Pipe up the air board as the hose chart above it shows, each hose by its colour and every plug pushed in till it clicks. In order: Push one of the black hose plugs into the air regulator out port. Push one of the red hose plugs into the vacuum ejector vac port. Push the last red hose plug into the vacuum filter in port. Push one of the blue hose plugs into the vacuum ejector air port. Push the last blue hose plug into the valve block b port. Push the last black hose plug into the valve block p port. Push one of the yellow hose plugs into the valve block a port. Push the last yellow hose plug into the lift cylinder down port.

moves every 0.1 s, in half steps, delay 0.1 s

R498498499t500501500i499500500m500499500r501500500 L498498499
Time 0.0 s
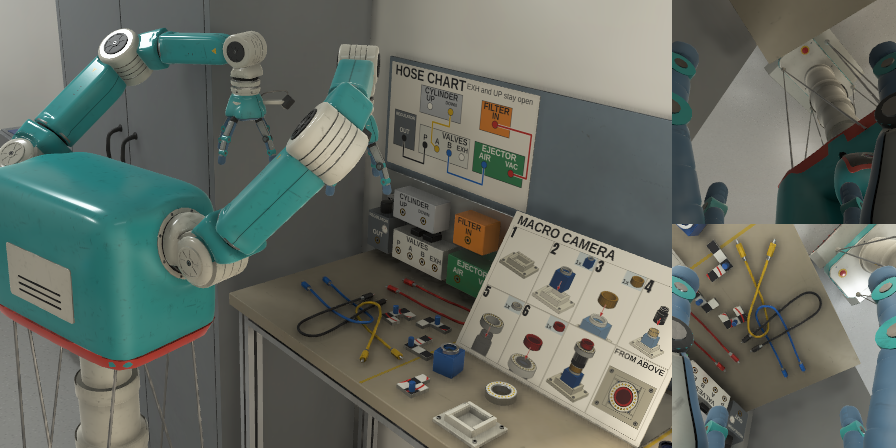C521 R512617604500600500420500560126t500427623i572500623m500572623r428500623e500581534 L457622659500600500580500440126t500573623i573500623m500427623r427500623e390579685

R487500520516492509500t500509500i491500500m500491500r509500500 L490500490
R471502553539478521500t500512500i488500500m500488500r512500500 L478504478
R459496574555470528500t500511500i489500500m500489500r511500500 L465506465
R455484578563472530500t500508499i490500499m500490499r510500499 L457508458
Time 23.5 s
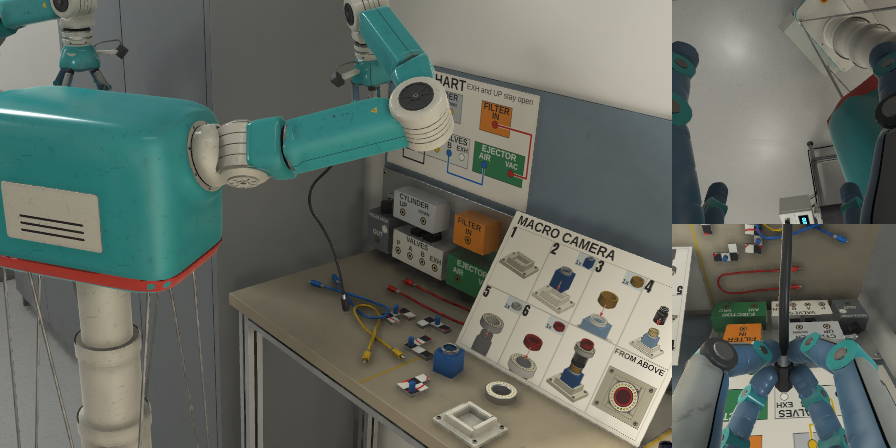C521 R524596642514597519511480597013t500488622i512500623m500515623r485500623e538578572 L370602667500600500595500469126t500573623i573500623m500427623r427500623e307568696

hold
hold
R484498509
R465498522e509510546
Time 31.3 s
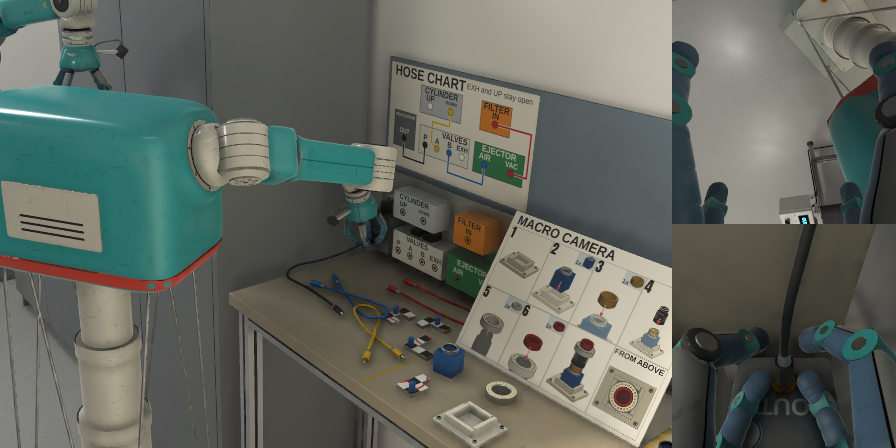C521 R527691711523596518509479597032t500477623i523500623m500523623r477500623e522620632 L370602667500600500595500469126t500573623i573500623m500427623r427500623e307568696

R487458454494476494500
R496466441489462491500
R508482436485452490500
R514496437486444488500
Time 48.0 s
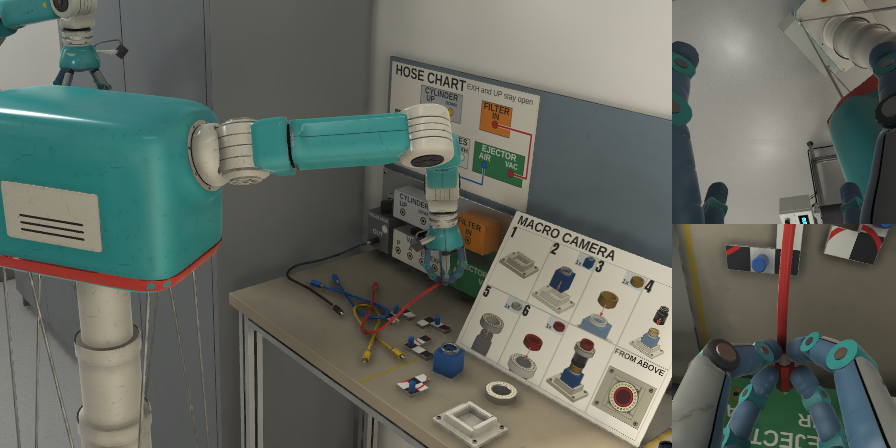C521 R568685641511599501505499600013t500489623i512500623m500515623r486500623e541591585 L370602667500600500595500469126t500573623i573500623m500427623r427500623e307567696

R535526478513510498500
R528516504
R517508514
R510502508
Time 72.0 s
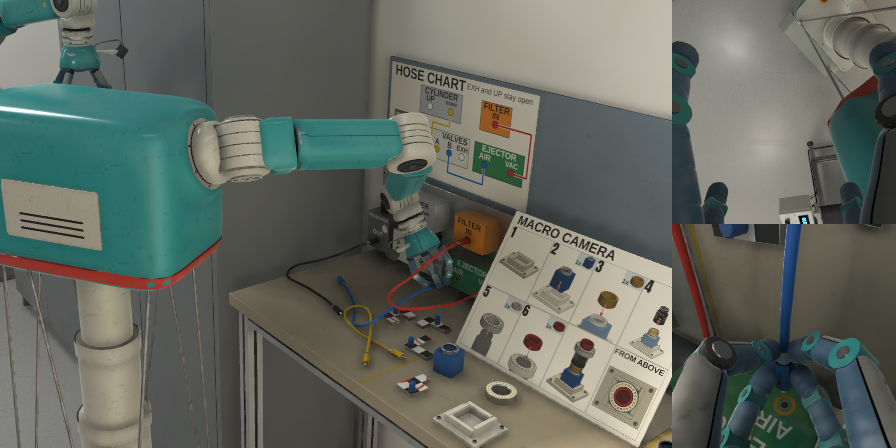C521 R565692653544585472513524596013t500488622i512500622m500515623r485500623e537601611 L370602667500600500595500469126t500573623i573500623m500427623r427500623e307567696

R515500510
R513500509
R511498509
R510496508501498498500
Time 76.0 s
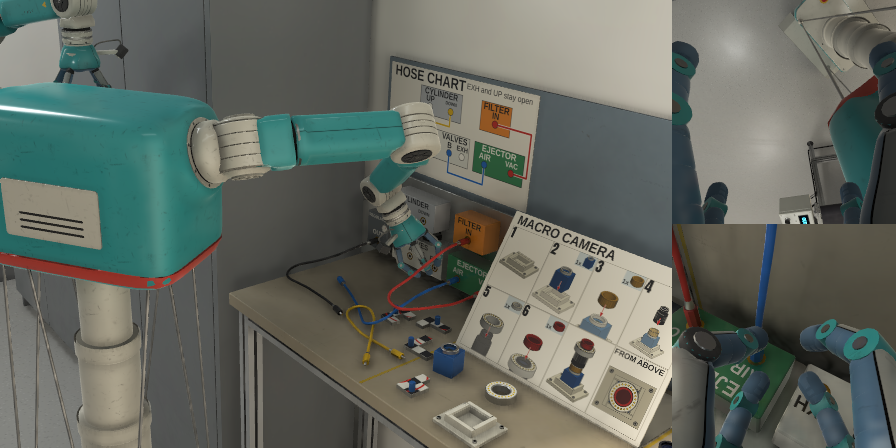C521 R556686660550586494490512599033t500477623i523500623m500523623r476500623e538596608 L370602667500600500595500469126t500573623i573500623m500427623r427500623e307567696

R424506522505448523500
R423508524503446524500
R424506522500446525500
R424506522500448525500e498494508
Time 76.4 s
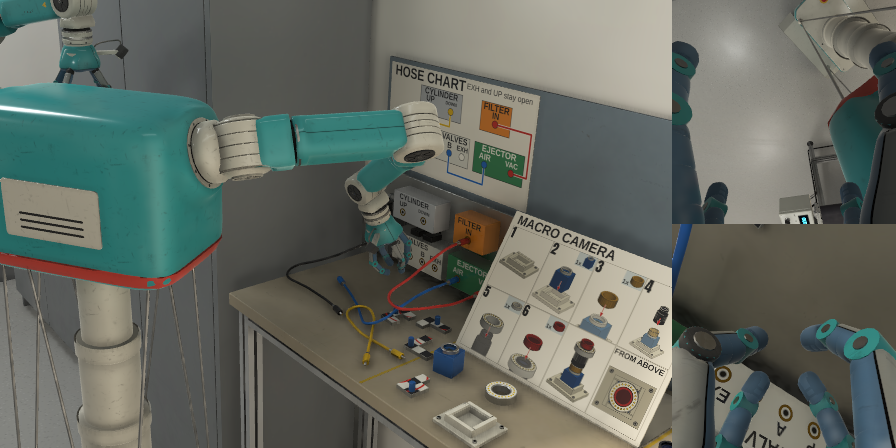C521 R539688666533593514451505587033t500477623i524500623m500523623r476500624e539594604 L370602667500600500595500469126t500573623i573500623m500427623r427500623e307567696

R426506523500448525500e496496511
R427510524495446525500
R428518522494446524500
R437518522495452522500
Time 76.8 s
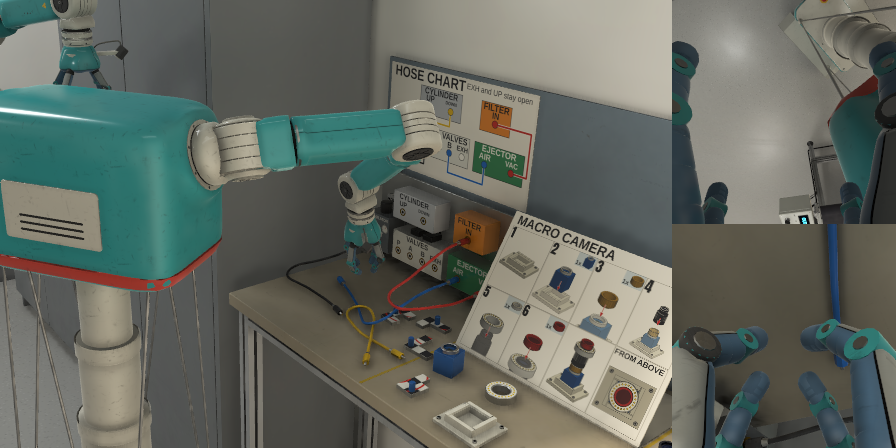C521 R523690672509598520421495561033t500477623i524500623m500523623r476500624e538594607 L370602667500600500595500469126t500573623i573500623m500427623r427500623e307567696

R451522514493462517500
R469514510495476509500
R486504504498490504500
hold
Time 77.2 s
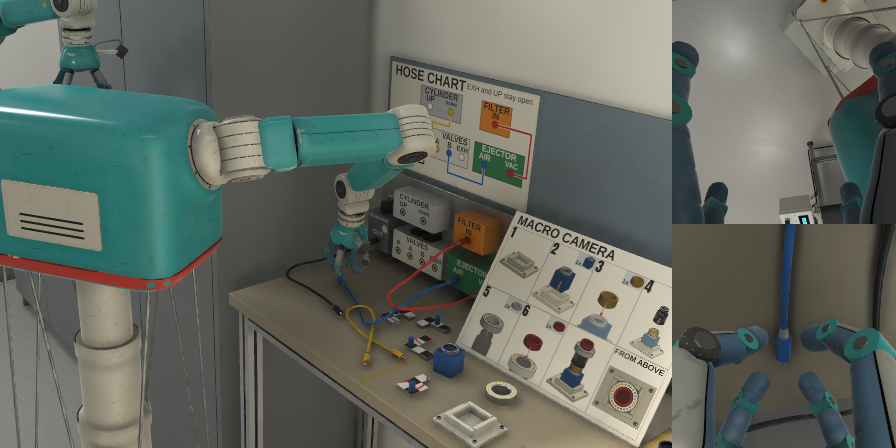C521 R513694675494598516410488541033t500477623i524500623m500523623r476500624e536598612 L370602667500600500595500469126t500573623i573500623m500427623r427500623e307567696

hold
hold
hold
R497516505
R497532510500502500500
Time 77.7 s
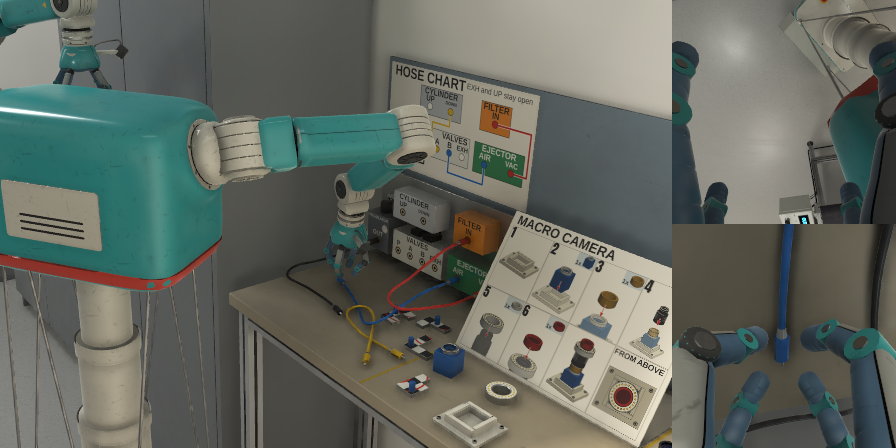C521 R513694675494598516410488541033t500477623i524500623m500523623r476500624e536598613 L370602667500600500595500469126t500573623i573500623m500427623r427500623e307567696

R497538510500504500500
R498532508
R496530503
R498524499
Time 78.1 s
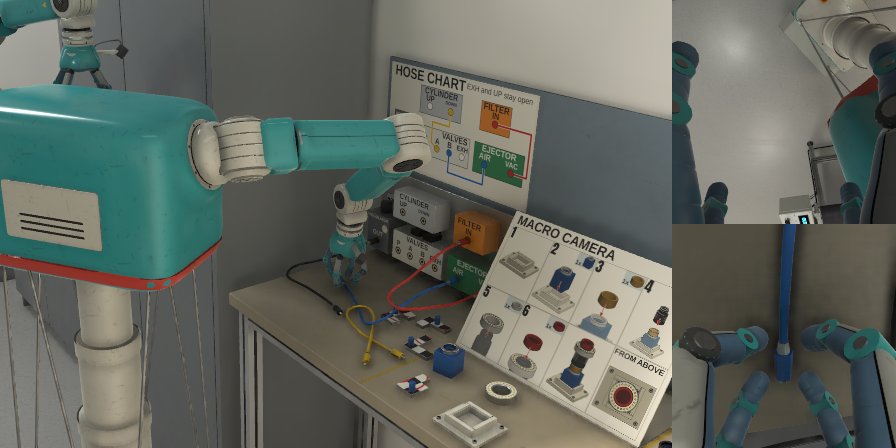C521 R513702677495599516410488543033t500477623i524500623m500523623r476500624e535603616 L370602667500600500595500469126t500573623i573500623m500427623r427500623e307567696

R499514497
Rt500503501i496500501m500496501r506500500
R499512497499500502500
Rt500503501m500495500
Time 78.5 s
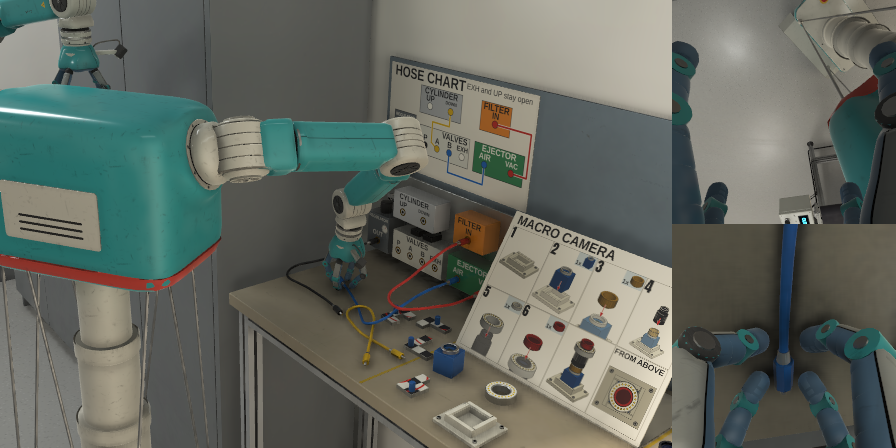C521 R513704677495598517410489543032t500478622i523500622m500523623r477500624e534605617 L370602667500600500595500469126t500573623i573500623m500427623r427500623e307567696

R496512498t500503501i496500501m500494500r506500500
Rt500504501i496500501m500494500r506500500
Ri496500501m500494500r506500500
Rt500504500i496500500m500499499r501500499
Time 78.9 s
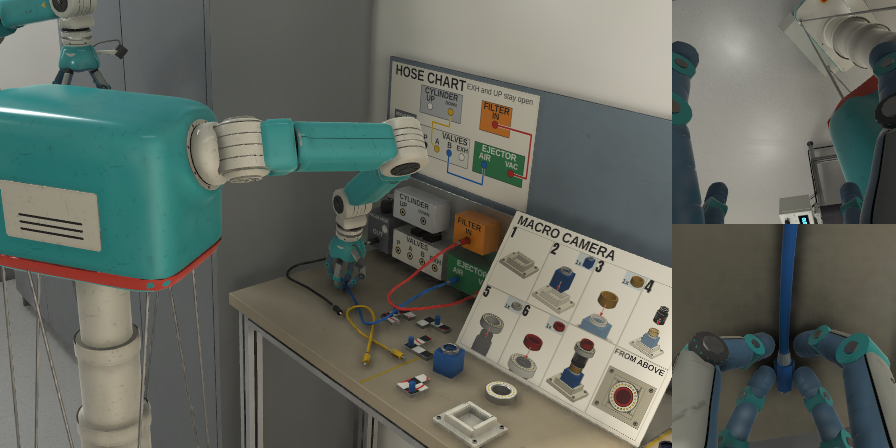C521 R513704677495599516411489543021t500483623i517500623m500518624r483500624e534605617 L370602667500600500595500469126t500573623i573500623m500427623r427500623e307567696

Rt500504501i496500501r501500499
Ri496500501
Rt500499501i499500500m500497499r504500499
Rt500504498i492500496m500488496r512500495
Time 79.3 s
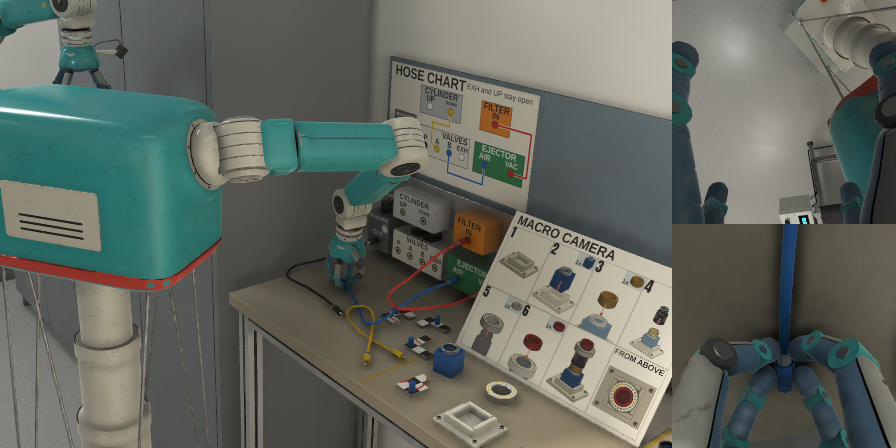C521 R513704677495598517411488543017t500488623i513500623m500518624r483500624e534605617 L370602667500600500595500469126t500573623i573500623m500427623r427500623e307567696

Rt500509495i485500492m500481492r519500491
Rt500512493i482500489m500478489r522500488
Rt500511494i483500490
Rm500480489r520500489
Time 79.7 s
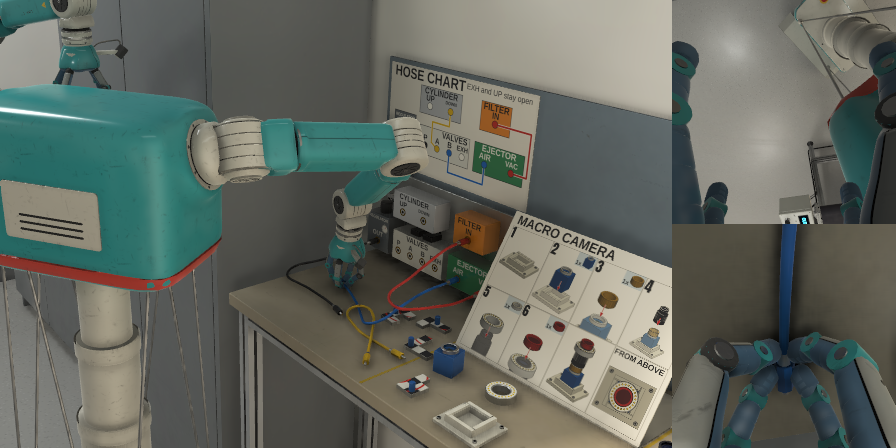C521 R513704678495598517411488543013t500489622i511500622m500515623r486500623e534605617 L370602667500600500595500469126t500573623i573500623m500427623r427500623e307567696

hold
R499502497
R499492497
R499476497
R499458497e505472491
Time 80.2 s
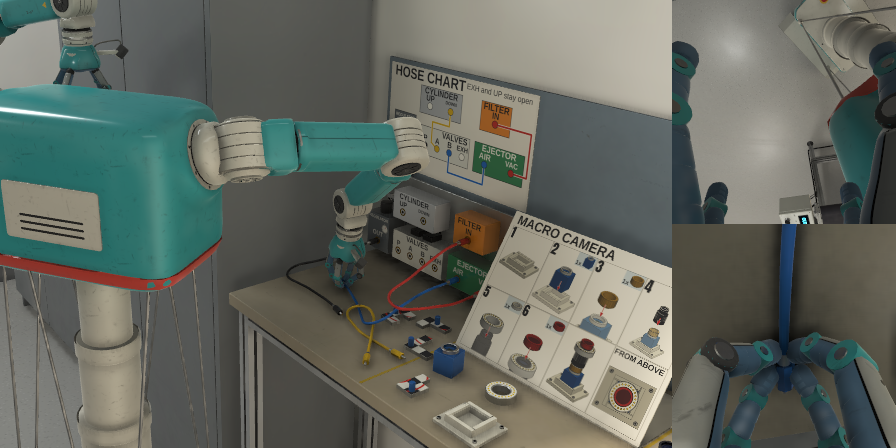C521 R513704677494598516411488543012t500489622i511500622m500515623r486500623e534605617 L370602667500600500595500469126t500573623i573500623m500427623r427500623e307567696

R499454497e505468491
R500460500e505476491
R499476497e504488493
R500486500e502490496
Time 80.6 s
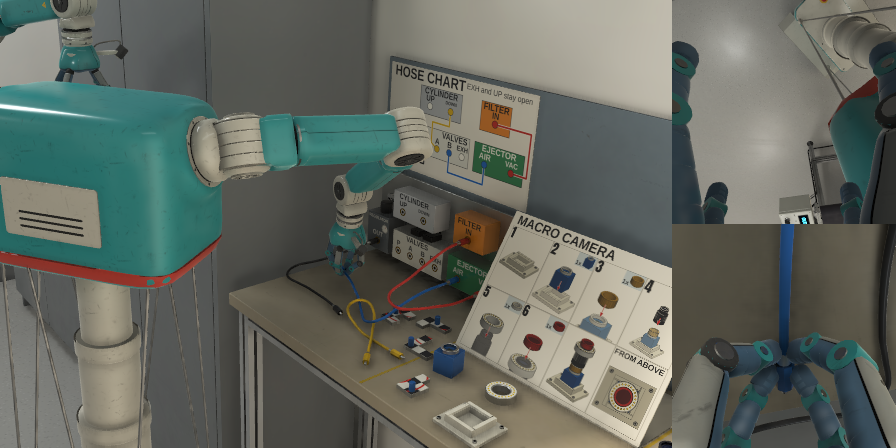C521 R513696677494598516411488543012t500489622i511500622m500515623r486500623e535599615 L370602667500600500595500469126t500573623i573500623m500427623r427500623e307566696

hold
hold
hold
hold
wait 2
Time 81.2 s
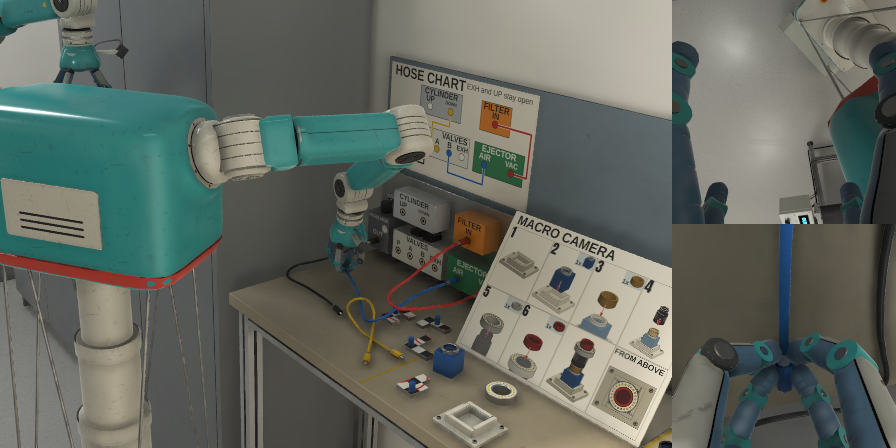C521 R513695677494598517411488543012t500489622i511500622m500515623r486500623e536598615 L370602667500600500595500469126t500573623i573500623m500427623r427500623e307567696

hold
R513492493503512499500
R528484486506526497500
R544478479510538494500
R553474474510546494500
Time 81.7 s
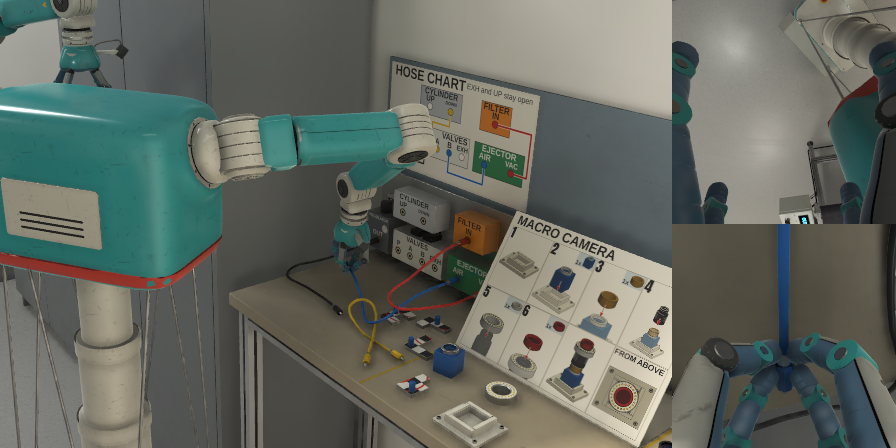C521 R517693676498598520416487554012t500489622i511500622m500515623r486500623e537597612 L370602667500600500595500469126t500573623i573500623m500427623r427500623e307567696

R555474475509550496500
R550478480508552498500
R543486487505552498500
R540492494502550501500
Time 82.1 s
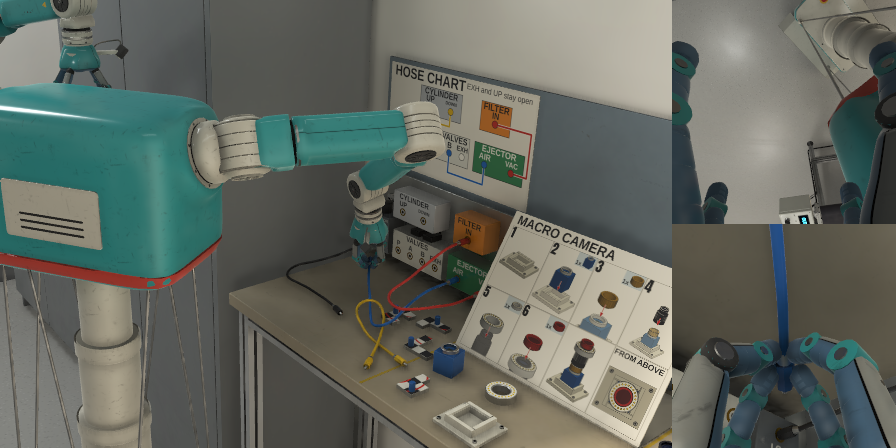C521 R528688671509596525441485580012t500489622i511500622m500515623r486500623e539594603 L370602667500600500595500469126t500573623i573500623m500427623r427500623e307567696

R538498498498552504500
R534500501497552505500e497504514
R531502501496550507500e497504514
R530502503496550507500e497508514
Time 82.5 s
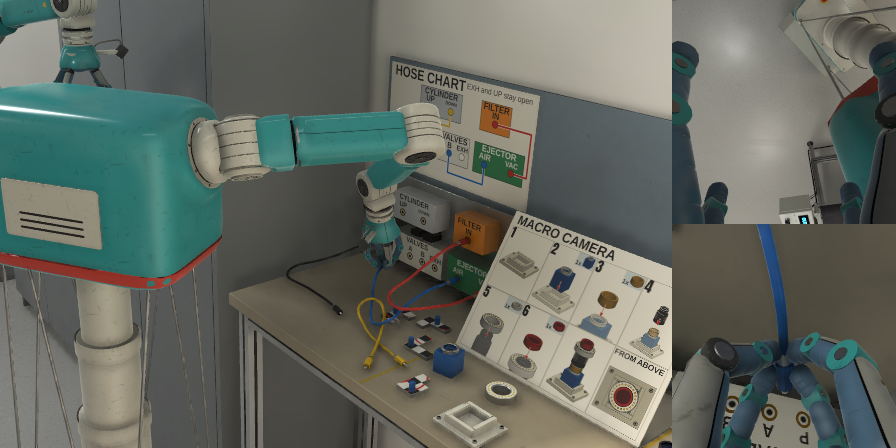C521 R536688671515597519476485596012t500489622i511500622m500515623r486500623e540594602 L370601667500600500595500469126t500573623i573500623m500427623r427500623e307567696

R533506507496550507500e496510516
R535508510496544507500e495512522
R533510514497528505500
R526510515
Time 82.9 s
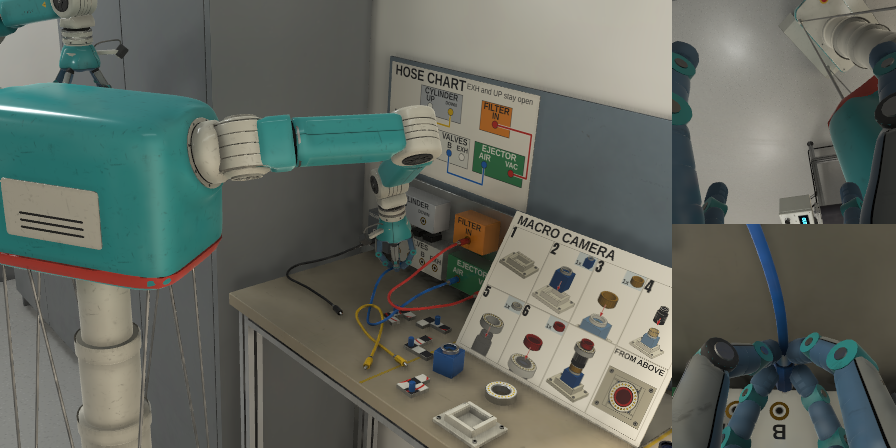C521 R544690672515598512510487599012t500489622i511500622m500515623r486500623e539596606 L370601667500600500595500469126t500573623i573500623m500427623r427500623e307567696

R516506513500502500500
R508500507
hold
hold
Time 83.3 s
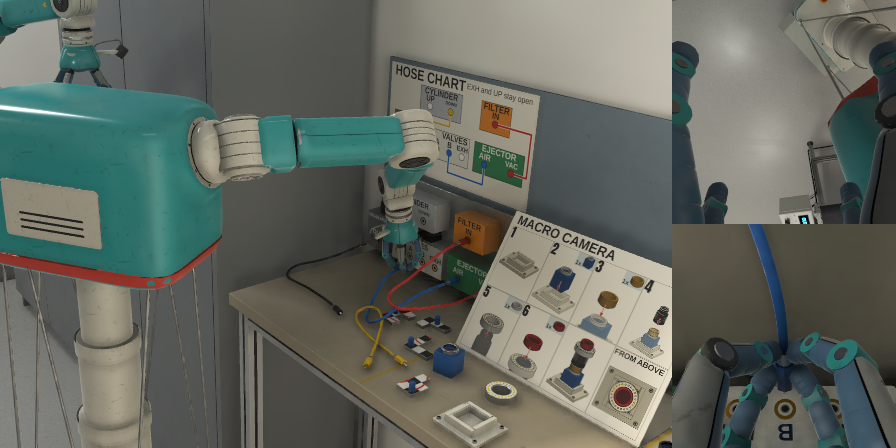C521 R547692675514598511513487598012t500489622i511500622m500515623r486500623e538599609 L370602667500600500595500469126t500573623i573500623m500427623r427500623e307567696

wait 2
R509496505
R517496511
R517498514
R514498512
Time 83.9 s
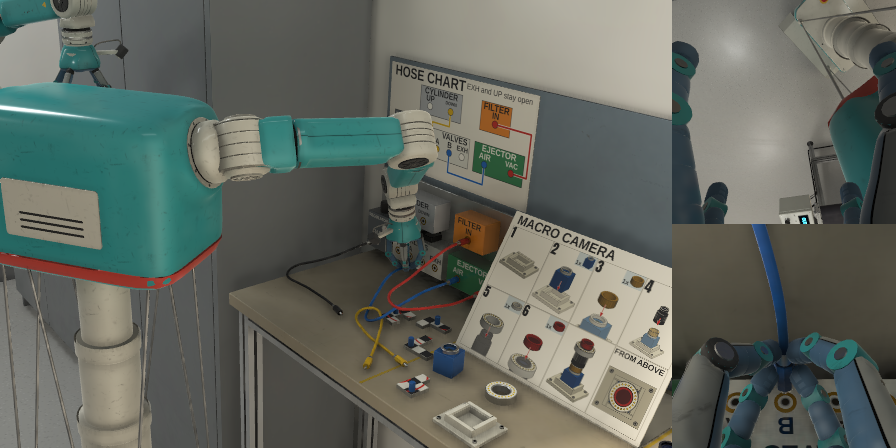C521 R549692676515598511513487598012t500489622i511500622m500515623r486500623e537599610 L370602667500600500595500469126t500573623i573500623m500427623r427500623e307567696

R511498509
R511496506501500498500
R511496506502502496500
R510496508505502496500
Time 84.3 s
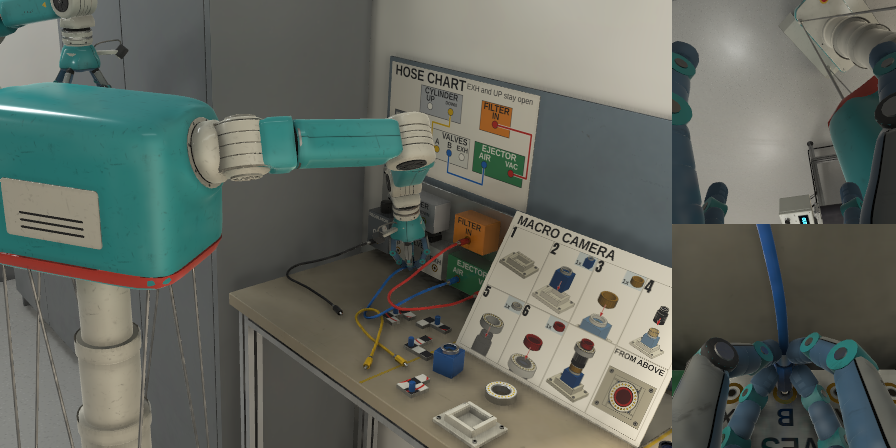C521 R552692678515598511513487598012t500489622i511500622m500515623r486500623e537601612 L370602667500600500595500469126t500573623i573500623m500427623r427500623e307567696

R511496509506500494500
R515494510507500492500
R517494511508500490500
R519492515509500491500
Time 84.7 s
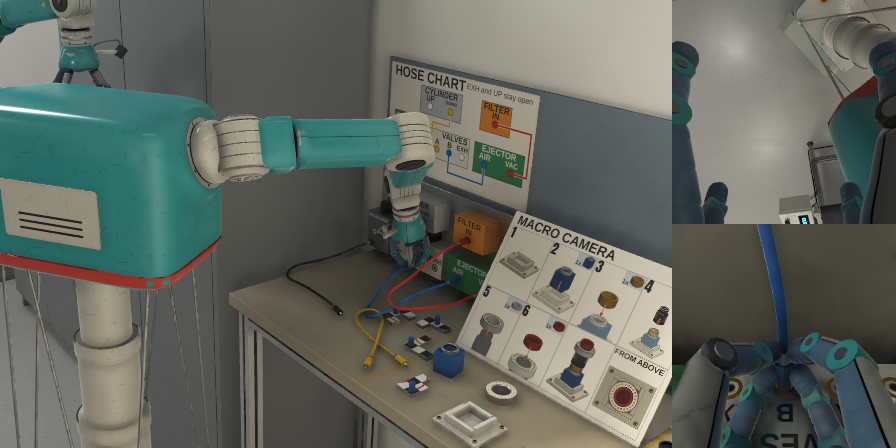C521 R553692679519597514512484598012t500489622i511500622m500515623r486500623e537601612 L370602667500600500595500469126t500573623i573500623m500427623r427500623e307567696

R523492517
R523492517505500496500
R519492515
hold
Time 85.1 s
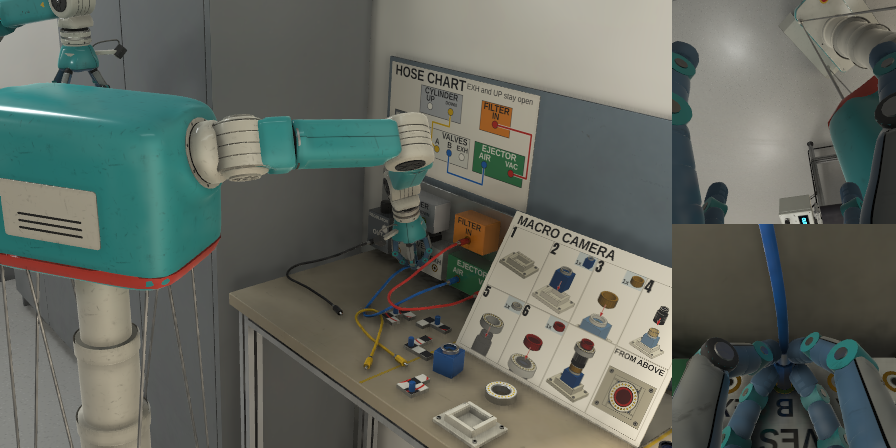C521 R554692680521596516511481598012t500489622i511500622m500514623r486500623e537601612 L370601667500600500595500469126t500573623i573500623m500427623r427500623e307567696

R515494510
R509494505
R502494501
R497496496
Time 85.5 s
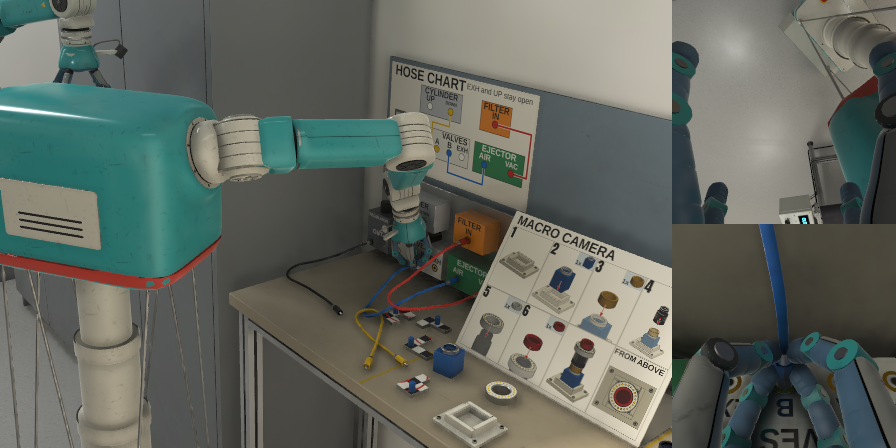C521 R553692680521596517511480597012t500489622i511500622m500515623r486500623e537601611 L370602667500600500595500469126t500573623i573500623m500427623r427500623e307567696

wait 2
Rt500508496i486500493m500483491r517500491
Rt500507497i489500495m500485493r515500493
Ri489500494
R498496499
R496496498i488500494m500485492r515500492
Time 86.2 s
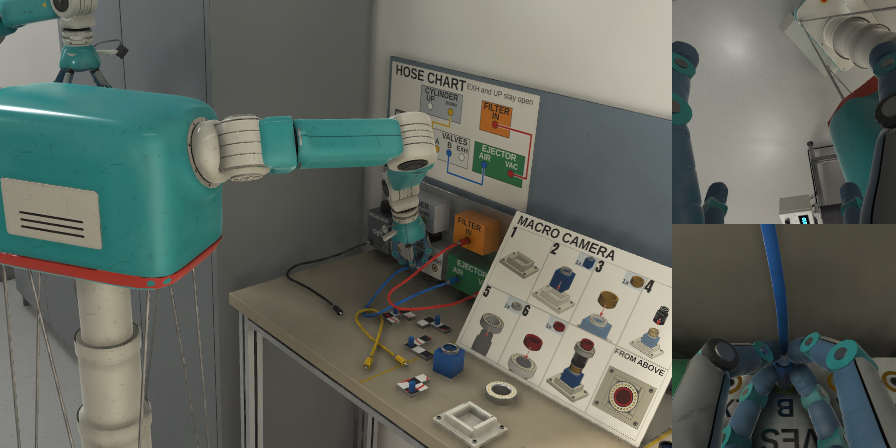C521 R553692680522596517511480597013t500489622i512500623m500515624r486500624e537600610 L370602667500600500595500469126t500573623i573500623m500427623r427500623e307567696

R496494498
Rt500508496i487500493m500484492r516500491
Rt500509495i485500492m500482490r518500490
Rt500510494i483500490m500480489r520500488
Rt500511494r521500488
Rt500509495i485500492m500482490r518500490
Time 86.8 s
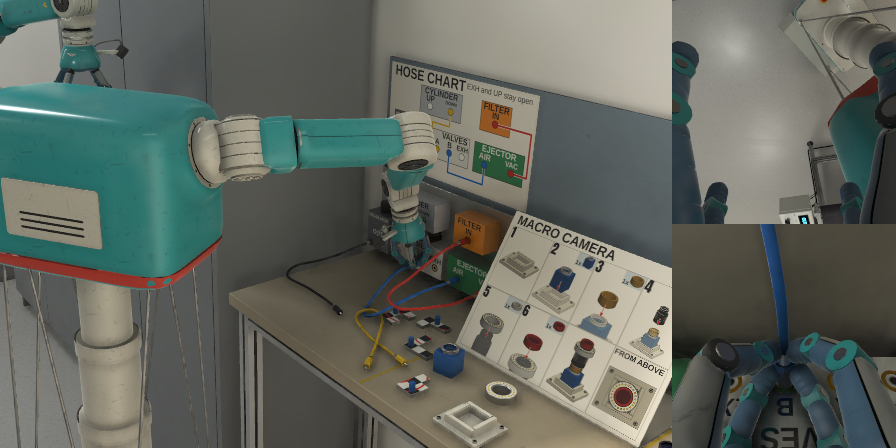C521 R553692680522596517512480597012t500489622i511500623m500515624r486500624e537600610 L371602667500600500595500469126t500573623i573500623m500427623r427500623e307567696

Rt500501498i495500496m500492495r508500495
Rt500492500i506500499m500503498r497500498
Rt500489501i510500501m500507499r492500499
Rt500489501i511500501m500508500r492500499
Rt500494501r493500500
Ri503500501m500503501r497500501
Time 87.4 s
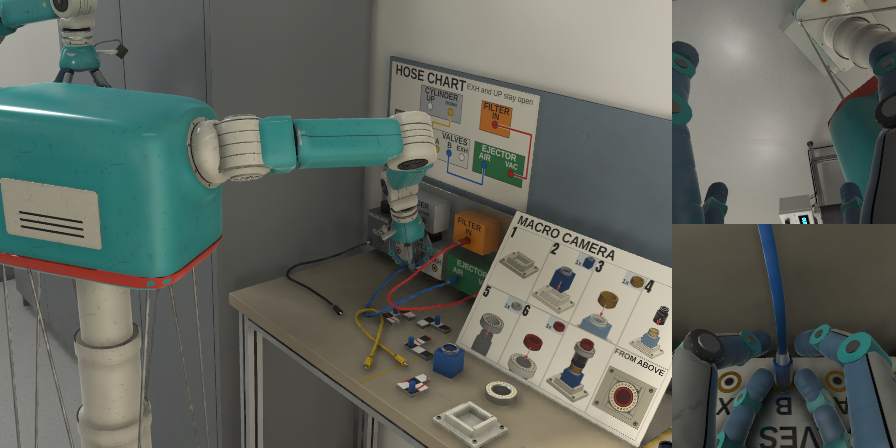C521 R553691680522596518511480597029t500478623i520500623m500521623r480500623e537600610 L370602667500600500595500469126t500573623i573500623m500427623r427500623e307567696

Rt500501500
R496488495t500499500i502500500m500502500r499500500
R488472489r499500500
R473460478500510500500
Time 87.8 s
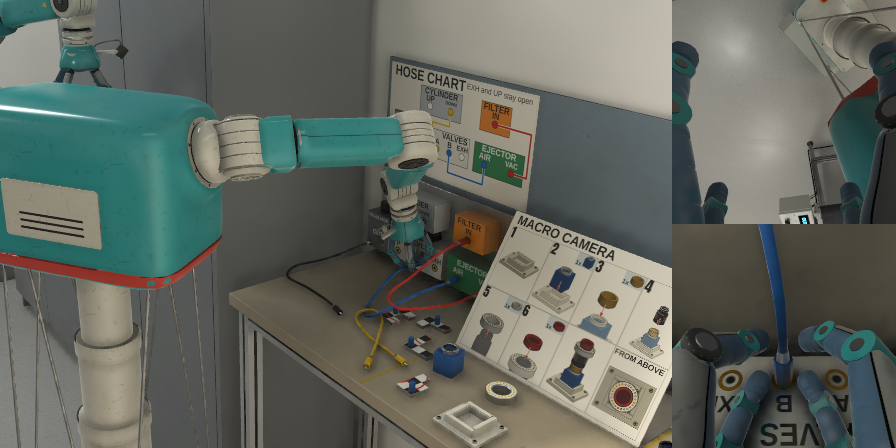C521 R552690679522596518511480597032t500477623i523500623m500523623r477500623e537600610 L370602667500600500595500469126t500573623i573500623m500427623r427500623e307567696

R457460467499530502500i501500500
R448472462499546502500
R445488463498556504500
R444500465498562504500
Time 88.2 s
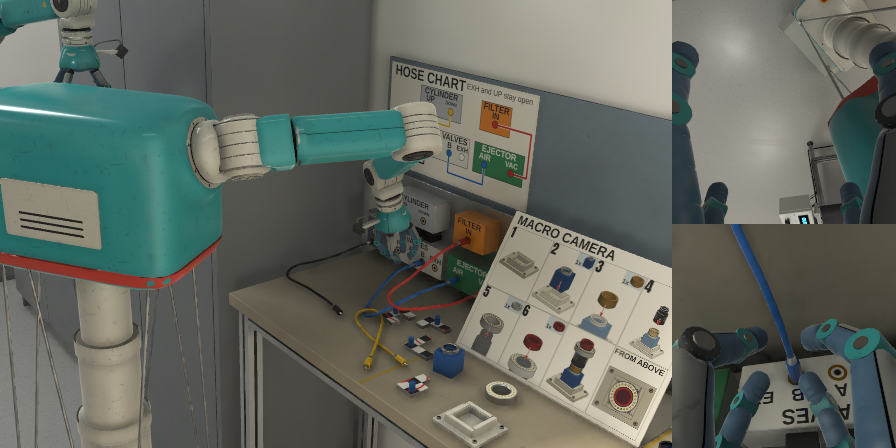C521 R543684672525596511535480592034t500476623i524500623m500524623r477500623e539594606 L370602667500600500595500469126t500573623i573500623m500427623r427500623e307567696

R444506465498564504500e496500511
R446506466498564504500
R447504464500564504500
R447504464501564503500
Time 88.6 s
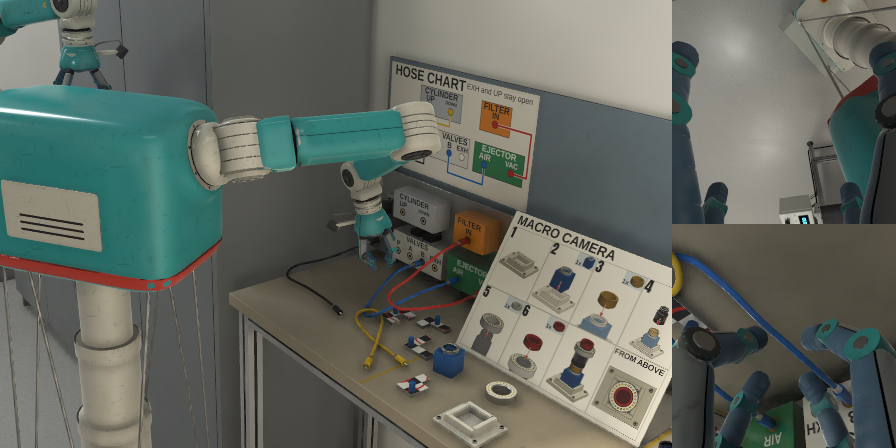C521 R531685665524597499573483566034t500476623i524500623m500524623r477500623e538595608 L370602667500600500595500469126t500573623i573500623m500427623r427500623e307567696

R447504464501562503500
R447506464500562504500
R446508466502564505500
R449514465503564504500
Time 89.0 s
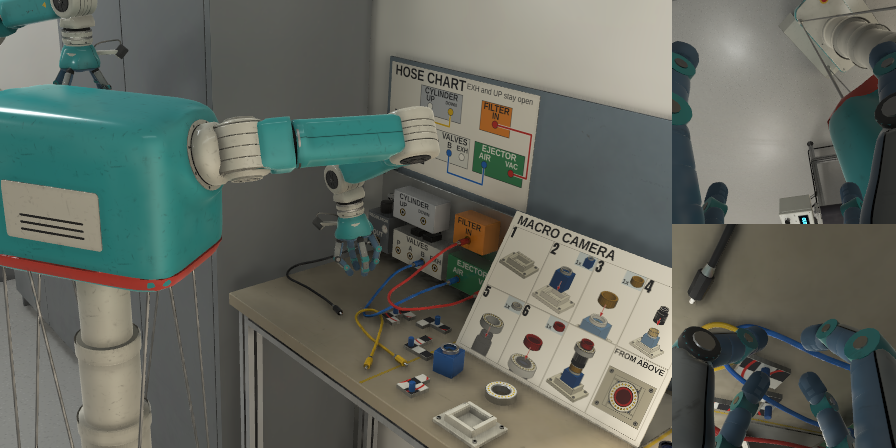C521 R519687657518598489596485526034t500476623i524500623m500524623r477500623e538597608 L370602667500600500595500469126t500573623i573500623m500427623r427500623e307567696

R452520467503564504500e499514502
R456524471503560504500
R463526475502552501500
R474522481502538501500
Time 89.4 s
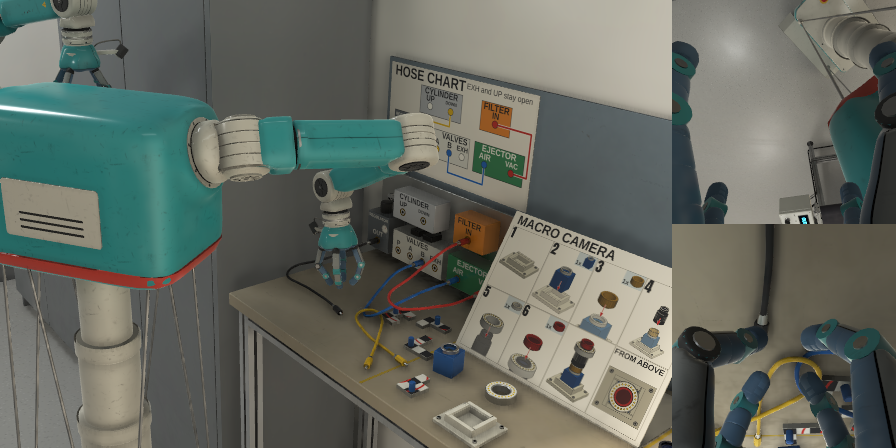C521 R509692651510598485597487481034t500476623i524500623m500524623r477500623e538600608 L370602667500600500595500469126t500573623i573500623m500427623r427500623e307567696

R489508491502518501500
hold
hold
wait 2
R503498499
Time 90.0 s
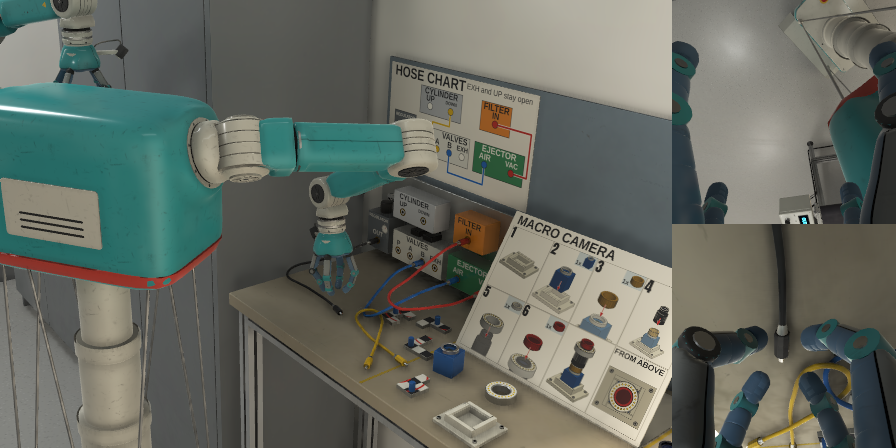C521 R507695649508598484594488469034t500476623i524500623m500524623r477500623e538603608 L370602667500600500595500469126t500573623i573500623m500427623r427500623e307567696

hold
hold
hold
R498516495500502500500
R499534490500504500500
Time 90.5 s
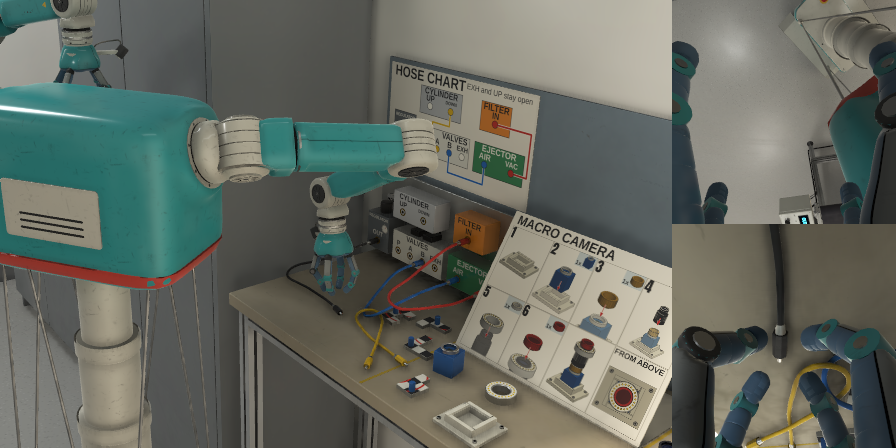C521 R507695649508598484594488469034t500476623i524500623m500524623r477500623e538603608 L370602667500600500595500469126t500573623i573500623m500427623r427500623e307567696

R498540487500504500500
R498536492
R498530495
R499524497
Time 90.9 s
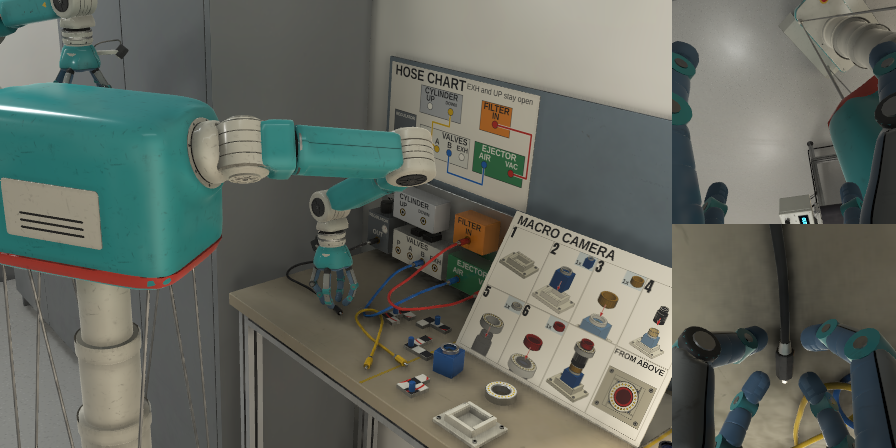C521 R507703647507598484593488467034t500476623i524500623m500524623r477500623e537608608 L370602667500600500595500469126t500573623i573500623m500427623r427500623e307567696

R498516499
Rt500502501i497500501m500495500r505500500
hold
Rt500501502m500495500r505500500
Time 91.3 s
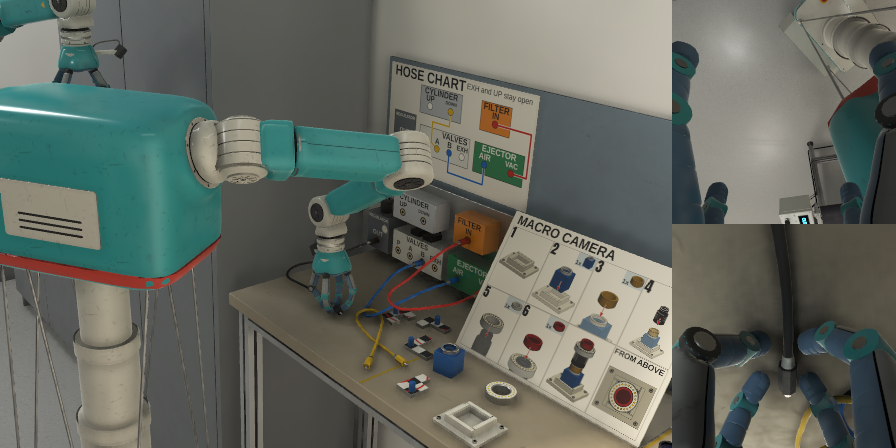C521 R506705648507599485594488467030t500480621i521500621m500524623r477500623e537609609 L370602667500600500595500469126t500573623i573500623m500427623r427500623e307567696

R504512493t500501502i498500502m500495500r505500500
Rt500501502i498500502m500495500r505500500
Rt500502502m500495500r505500500
Rt500502501i497500501m500499500r501500500
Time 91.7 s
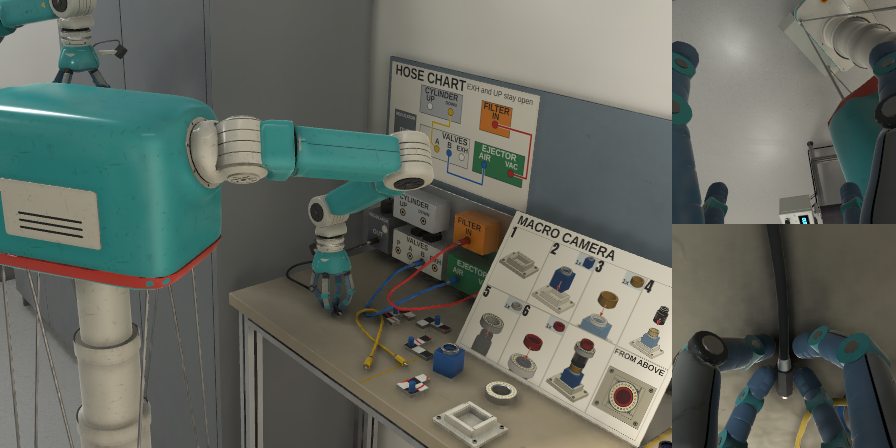C521 R506705648507599486594489467021t500483622i517500622m500518623r483500624e537609609 L370602667500600500595500469126t500573623i573500623m500427623r427500623e307567696

Rt500503501i497500501
Rt500503501i497500501
Ri497500501
Rt500503501i496500501
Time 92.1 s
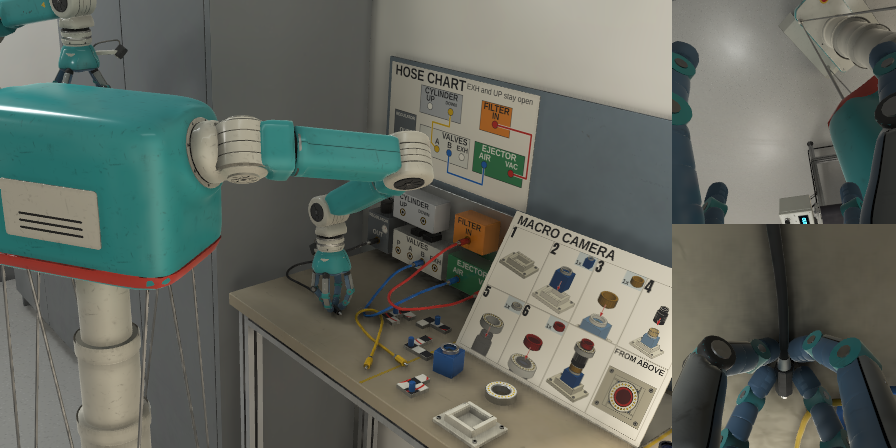C521 R506705648507599486594489467017t500487622i513500622m500518624r483500624e537609609 L370602667500600500595500469126t500573623i573500623m500427623r427500623e307567696

Rt500504500i496500500
Rt500504500i495500500
Rt500505500i495500500
Rt500501500i498500500m500498499r502500499
Rt500505497i492500496m500490496r510500496
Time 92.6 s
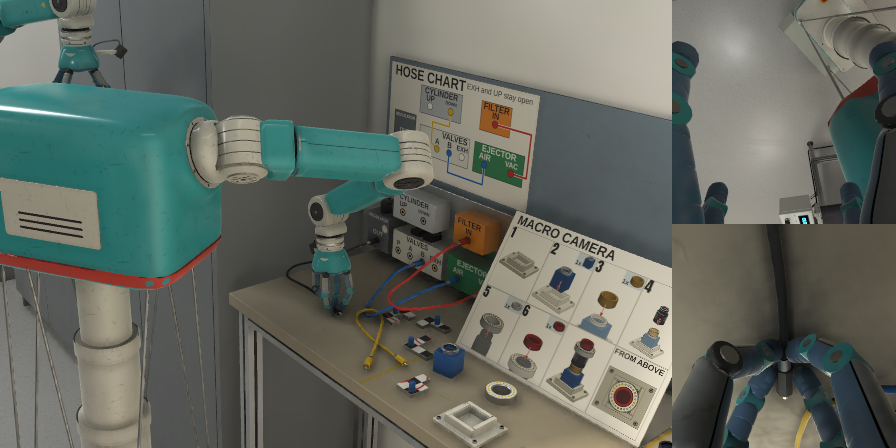C521 R506704648507599486594489467015t500490624i510500624m500518624r483500624e537609609 L370602667500600500595500469126t500573623i573500623m500427623r427500623e307567696

Rt500511494i485500491m500483492r517500492
R506514489t500514492i480500488m500480489r521500489
Rm500481490
hold
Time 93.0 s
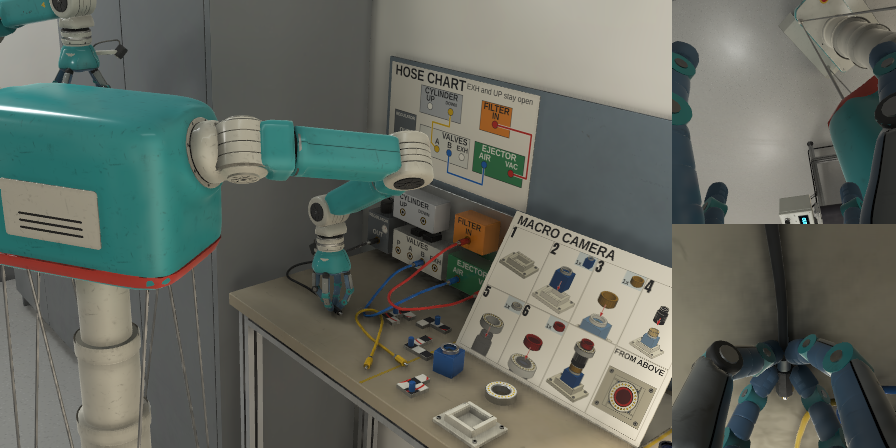C521 R506705648507599486594489467011t500490623i510500623m500515623r486500623e537609609 L370602667500600500595500469126t500573623i573500623m500427623r427500623e307567696

R506506489
R506494489
R505478491
R501460498t500511494i484500491m500485492r516500492
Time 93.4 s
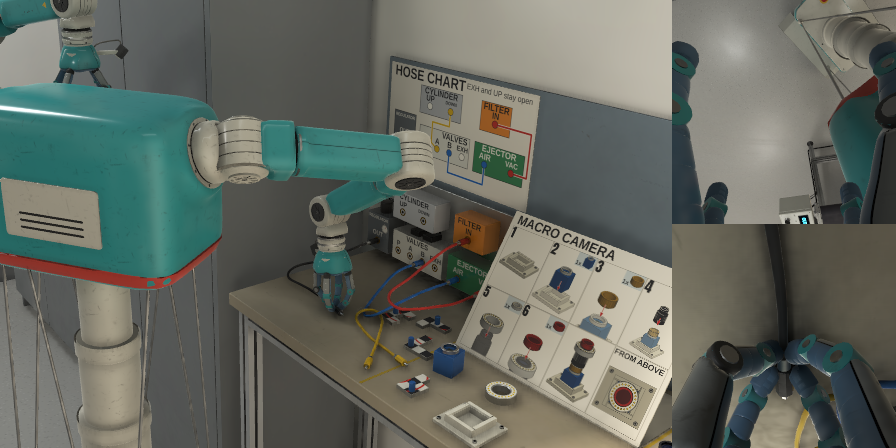C521 R507704647507598484593488467011t500490623i510500623m500515623r486500623e537609608 L371602667500600500595500469126t500573623i573500623m500427623r427500623e307567696

R498454499t500509495i486500493m500487494r513500494
R500460500
R501474498
Rr514500493
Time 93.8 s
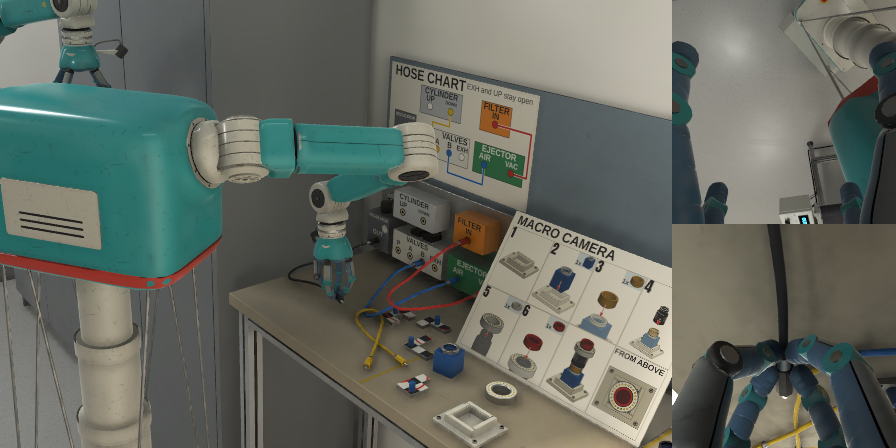C521 R507696647507598484593488467011t500490623i510500623m500515623r486500623e538604606 L370602667500600500595500469126t500573623i573500623m500427623r427500623e307567696

R498494499
hold
hold
hold
R502496513500482500500
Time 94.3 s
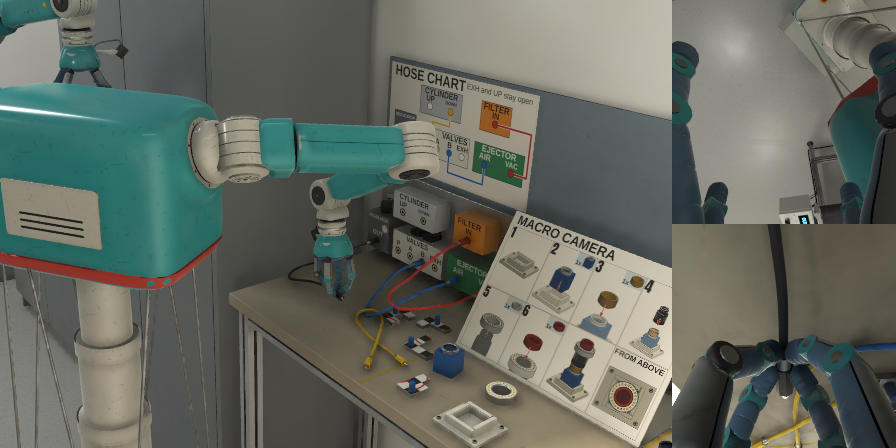C521 R507695647507598484593488467011t500490623i510500623m500515623r486500623e538603606 L370602667500600500595500469126t500573623i573500623m500427623r427500623e307567696

R504492525500464500500
R507490533502452501500
R510488535502448501500
R510488535502444501500
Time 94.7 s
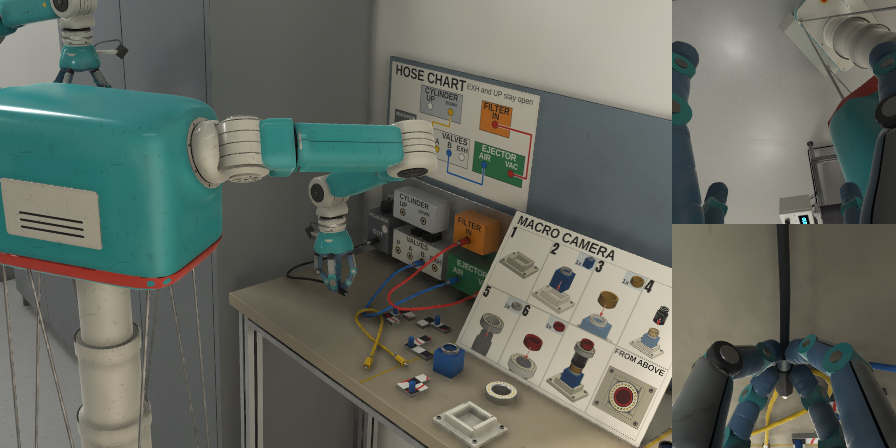C521 R508694652510599486599488488011t500490623i510500623m500515623r486500623e538603609 L370602667500600500595500469126t500573623i573500623m500427623r427500623e307567696

R512488536502444501500
R514490537502446501500
R516490541502446501500e493490517
R518492542500444500500e494490519
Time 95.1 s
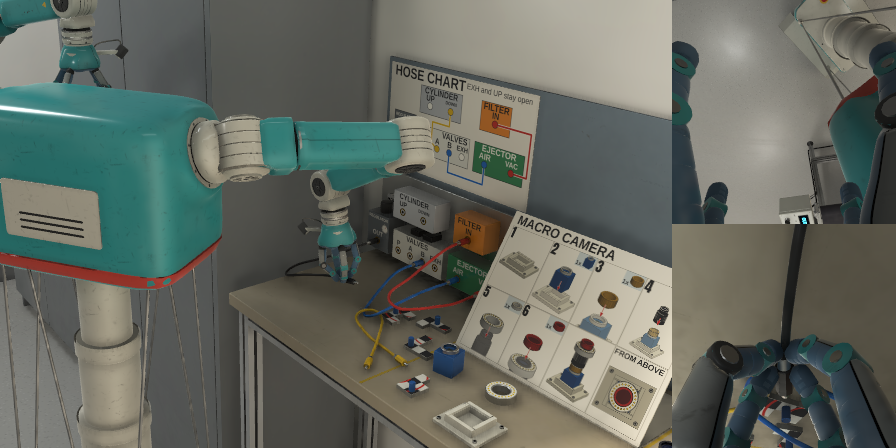C521 R511692660514599492595489528011t500490623i510500623m500515623r486500623e536602612 L370602667500600500595500469126t500573623i573500623m500427623r427500623e307567696

R522492542500444500500e495496513
R528494541500446500500t500510495e495496513
R531492547502446501500e494490515
R530496544500446500500e495504509
